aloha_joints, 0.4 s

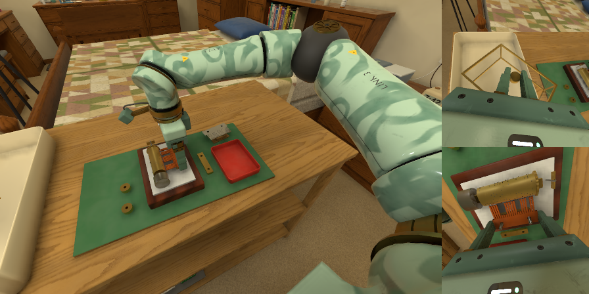R joints 117 27 -104 94 -109 97 -49, 549 -112 870, -1 0 -100, 99 -10 -1, 89. L joints 64 71 -32 114 -121 66 -8, 608 324 993, 74 -36 -57, -44 -90 0, 21. Torso joints 191. Base. Head -31 45. Camera 205 -42 1225, 60 -37 -71, -52 -86 0
[1.121, 1.245, -0.564, 1.989, -2.121, 1.160, -0.138, 0.19, 2.045, 0.471, -1.815, 1.635, -1.907, 1.696, -0.859, 0.81, 0.191, 0.000, 0.000, 0.000, -0.543, 0.787]

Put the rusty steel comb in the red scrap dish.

[1.121, 1.247, -0.563, 1.990, -2.120, 1.159, -0.137, 0.00, 2.071, 0.472, -1.809, 1.633, -1.894, 1.720, -0.875, 0.73, 0.192, 0.000, 0.000, 0.000, -0.543, 0.787]
